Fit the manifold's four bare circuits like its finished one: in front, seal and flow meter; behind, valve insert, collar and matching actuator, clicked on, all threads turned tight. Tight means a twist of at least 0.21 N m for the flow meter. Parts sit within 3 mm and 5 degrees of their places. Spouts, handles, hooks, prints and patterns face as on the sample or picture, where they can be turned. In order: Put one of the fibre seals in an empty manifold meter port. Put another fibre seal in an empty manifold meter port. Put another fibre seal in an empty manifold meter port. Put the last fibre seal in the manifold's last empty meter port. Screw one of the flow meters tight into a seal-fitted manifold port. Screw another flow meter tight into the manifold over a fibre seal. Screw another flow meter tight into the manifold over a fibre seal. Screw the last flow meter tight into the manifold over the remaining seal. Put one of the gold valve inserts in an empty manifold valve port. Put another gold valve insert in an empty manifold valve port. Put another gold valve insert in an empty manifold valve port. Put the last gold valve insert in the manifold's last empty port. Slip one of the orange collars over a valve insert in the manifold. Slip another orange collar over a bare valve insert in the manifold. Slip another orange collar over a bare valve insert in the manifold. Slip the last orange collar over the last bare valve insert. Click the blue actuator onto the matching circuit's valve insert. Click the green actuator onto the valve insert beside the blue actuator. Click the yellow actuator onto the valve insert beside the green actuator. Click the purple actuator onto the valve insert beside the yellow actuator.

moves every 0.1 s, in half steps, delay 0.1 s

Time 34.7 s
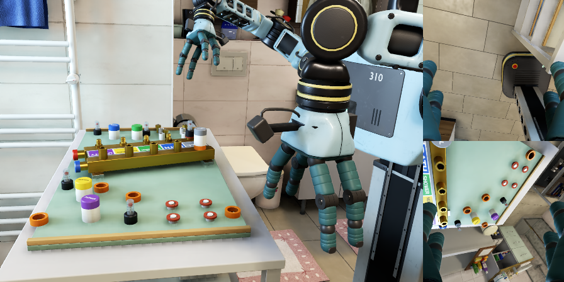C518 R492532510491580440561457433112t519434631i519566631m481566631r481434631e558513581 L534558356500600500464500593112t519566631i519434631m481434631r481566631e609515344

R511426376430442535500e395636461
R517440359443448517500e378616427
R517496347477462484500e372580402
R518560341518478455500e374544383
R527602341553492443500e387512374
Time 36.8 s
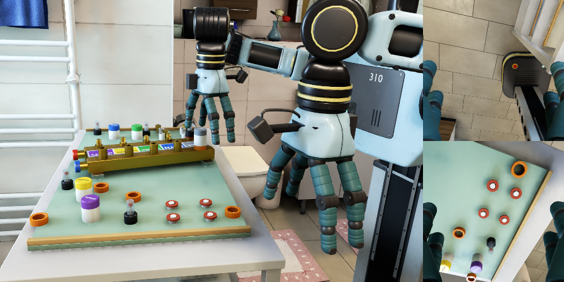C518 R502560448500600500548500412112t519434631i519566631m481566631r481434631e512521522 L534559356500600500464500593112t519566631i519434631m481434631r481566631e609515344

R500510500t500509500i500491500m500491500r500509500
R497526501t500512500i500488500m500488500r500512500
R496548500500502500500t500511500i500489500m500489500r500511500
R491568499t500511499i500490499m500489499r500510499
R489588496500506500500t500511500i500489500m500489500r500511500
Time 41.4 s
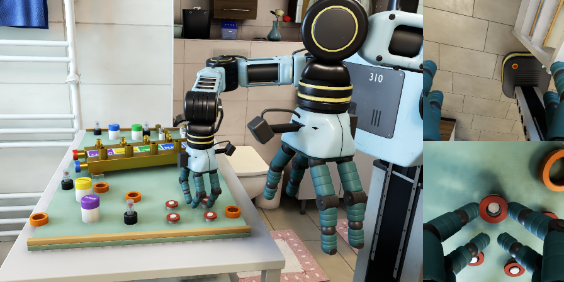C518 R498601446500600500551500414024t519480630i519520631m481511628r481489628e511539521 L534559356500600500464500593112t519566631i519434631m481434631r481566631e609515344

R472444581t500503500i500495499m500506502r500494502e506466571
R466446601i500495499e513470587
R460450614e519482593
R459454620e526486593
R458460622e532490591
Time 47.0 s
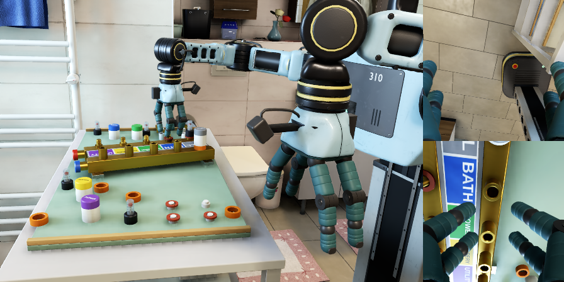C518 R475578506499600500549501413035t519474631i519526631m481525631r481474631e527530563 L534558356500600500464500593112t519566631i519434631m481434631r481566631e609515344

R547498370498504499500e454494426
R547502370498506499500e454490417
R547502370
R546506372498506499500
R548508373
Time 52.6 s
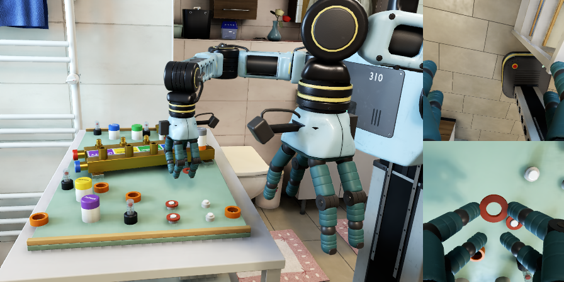C518 R485588459500600499541499409024t519480631i519521631m481515630r481484630e512532530 L534559356500600500464499593112t519566631i519434631m481434631r481566631e609514344

R438474619502502501500t500504499i500492498m500498500r500502500
R439478622i500493498
R439480622t500504499i500495499m500499500r500501500
R440482620t500503499i500496499m500501500r500499500
R438484619m500502500r500498500
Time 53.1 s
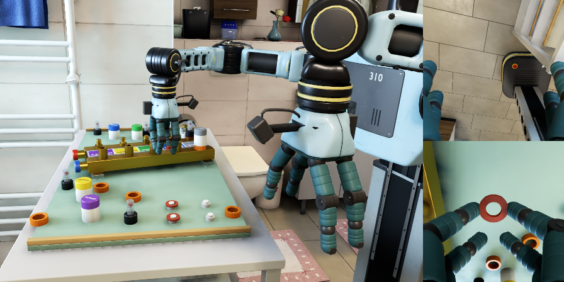C518 R472583484500600499541499409024t519480631i519520631m481515630r481485630e516530546 L534559356500600500464500593112t519566631i519434631m481434631r481566631e609514344

R438486619t500502499i500496499m500503500r500497500
R437488621i500497499
R437492621502502501500t500502500
R438498619t500505499i500492498m500496499r500504499
R444508609t500508498i500487496m500491498r500509498
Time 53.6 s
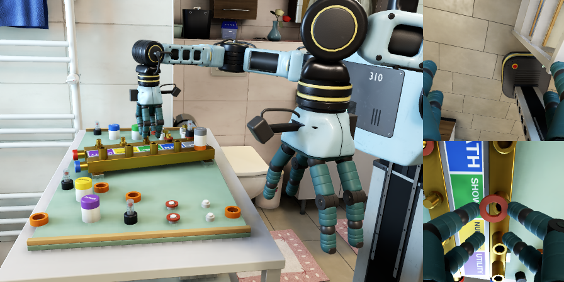C518 R458580509500600499540499408025t519480631i519521631m481518630r481482630e520530554 L534558356500600500464500593112t519566631i519434631m481434631r481566631e609514344

R453516595t500509497i500486495m500490497r500510497
R466524568t500507498i500489497m500496499r500505499
R479530543t500505498i500492497m500501500r500499500
R490524520t500504499i500494498m500505501r500495501
R498512508t500503500i500495499m500506502r500494502
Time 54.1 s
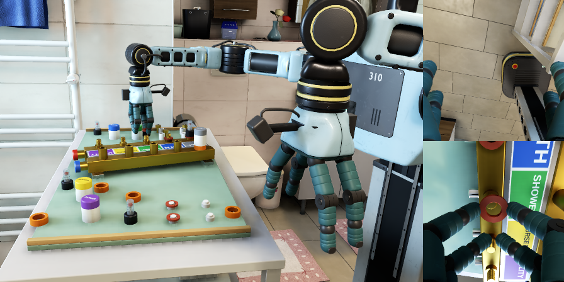C518 R450585525500600500540499408023t519481631i519520631m481510628r481490628e521532555 L534558356500600500464500593112t519566631i519434631m481434631r481566631e609514344

Rt500502500i500495499m500505502r500495502
Ri500496499m500504501r500496501
Rm500503501
Rt500502499i500497499r500498500
hold
Rm500501500r500499500
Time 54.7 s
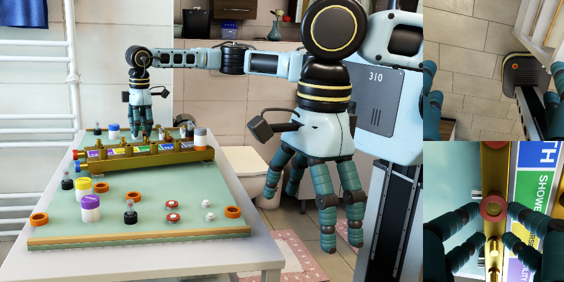C518 R450586526500600500540500408024t519480631i519520631m481517630r481483630e521532555 L534558356500600500464500593112t519566631i519434631m481434631r481566631e609514344

R504498498i500496499
Rt500504499i500493498m500497499r500503499
R504498498t500506499i500490497m500495499r500505499
Rt500506498i500489496m500494498r500506498
Ri500490497m500496499r500504499
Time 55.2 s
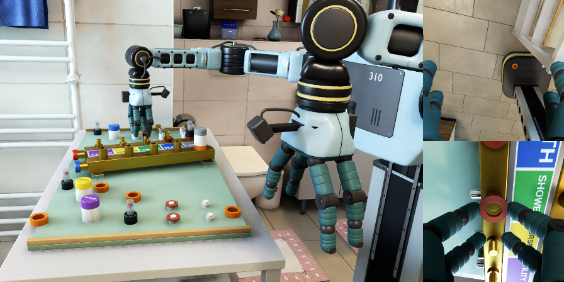C518 R450586526500600500540500408024t519480631i519520631m481516630r481484630e521532555 L534558356500600500464500593112t519566631i519434631m481434631r481566631e609514344

Rt500504499i500493498m500499500r500501500
Ri500494499m500502501r500497501
R502504501t500503499i500496499m500504501r500496501
R502512501t500502499m500504501r500496501
R502520501i500496499m500504501r500497501
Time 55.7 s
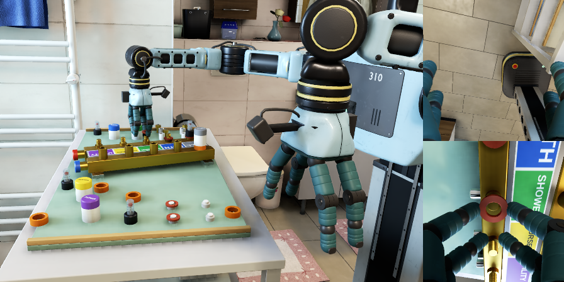C518 R450586526500600500540500408024t519480631i519520631m481514629r481486629e521532555 L534558356500600500464500593112t519566631i519434631m481434631r481566631e609514344

R502526501t500502500r500497501
R501526498t500504499i500493498m500498500r500502500
R503526499t500507498i500489497m500494498r500506498
R503520499t500506498i500490497r500505498
Rt500498501i500504501m500504501r500496501
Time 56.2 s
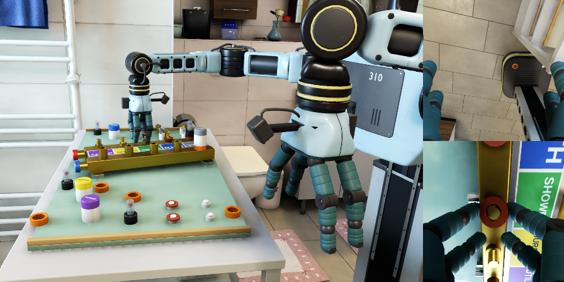C518 R450591526500600500540500408017t519482630i519516630m481515630r481485630e521534555 L534558356500600500464500593112t519566631i519434631m481434631r481566631e609514344

R502504501i500507502
Rt500495502i500508502
Rt500497501i500506502
Rt500499500i500501501
R504496500t500496499i500505500m500506500r500494500
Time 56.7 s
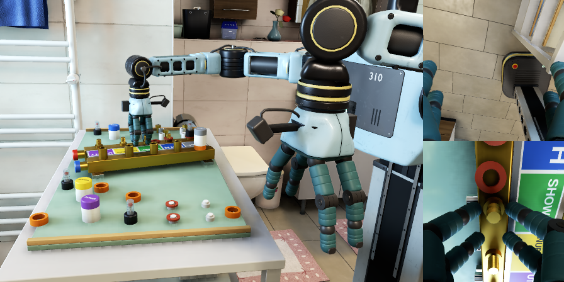C518 R450593526500600500540500408024t519480631i519520631m481518631r481482631e521535555 L534559356500600500464500593112t519566631i519434631m481434631r481566631e609514344

R504488500500498500500
R508478502500496500500t500497500
R520472510500490500500i500501499e510486518
R535474516500486500500e520486533
R539480516500484500500i500499500
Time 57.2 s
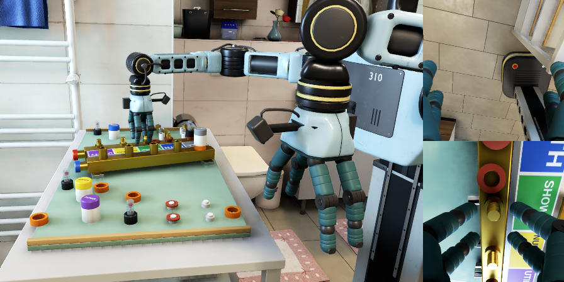C518 R451590526500600500542500409032t519476631i519525631m481524631r481476631e522534556 L534559356500600500464500593112t519566631i519434631m481434631r481566631e609514344

R536486514498488499500
hold
hold
R504498500500498500500
hold
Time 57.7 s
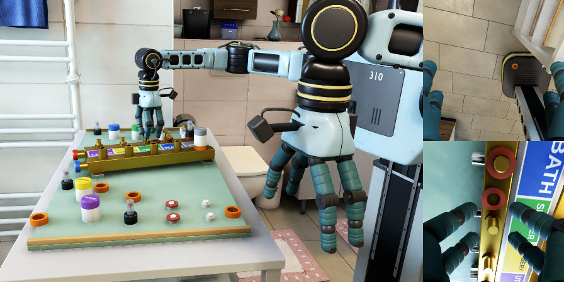C518 R456587529500600500549500413032t519476631i519524631m481524631r481476631e526532562 L534558356500600500464500593112t519566631i519434631m481434631r481566631e609514344

hold
hold
Rt500498501i500502501m500502501r500498501
Rt500488503i500513503m500512503r500488503
Rt500473503i500527503m500527503r500473503
Rt500464500i500536500m500536500r500464500
